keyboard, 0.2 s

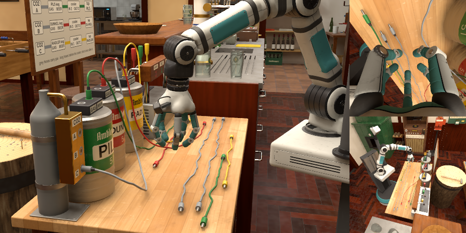R -3 370 1076, -7 100 5, -11 -6 99, 49, tips 0 -33 146, 31 -10 147, 19 26 147, -19 26 147, -31 -10 146. Base. Camera 547, 0 27 96, 100 0 0

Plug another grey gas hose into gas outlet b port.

> d12 f36 s24 k4 e4 l2
